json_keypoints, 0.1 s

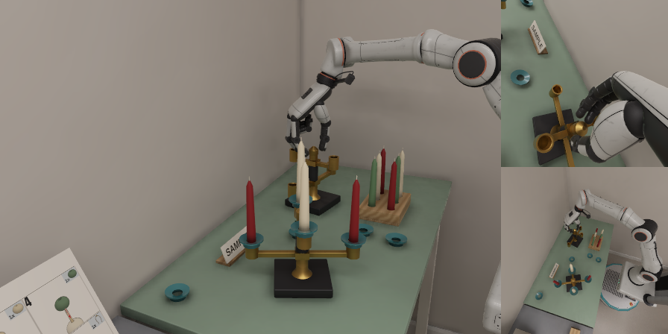R 739 -110 194, -14 -14 -98, 74 64 -19, 33, tips 22 39 177, 34 94 178, 9 94 178, -14 57 94, -30 55 84. Base. Camera 112 1088 627, 55 -76 -34, -82 -58 -3
{"arm": {"points": [755.5, -93.0, 311.3, 719.6, -126.8, 198.8, 759.0, -92.6, 188.5], "thumb": [21.5, 39.2, 177.0], "index": [33.5, 93.8, 177.9], "middle": [9.1, 93.5, 178.0], "ring": [-13.8, 56.9, 94.2], "little": [-30.1, 55.4, 84.4]}, "base": [0.0, 0.0, 0.000]}

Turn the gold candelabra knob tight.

{"arm": {"points": [750.2, -89.1, 309.4, 727.0, -132.4, 196.8, 751.8, -86.8, 186.6], "thumb": [21.4, 39.4, 177.0], "index": [33.6, 94.3, 177.9], "middle": [9.0, 94.2, 177.9], "ring": [-13.8, 57.0, 93.7], "little": [-30.3, 55.9, 83.9]}, "base": [-0.1, -0.1, 0.000]}
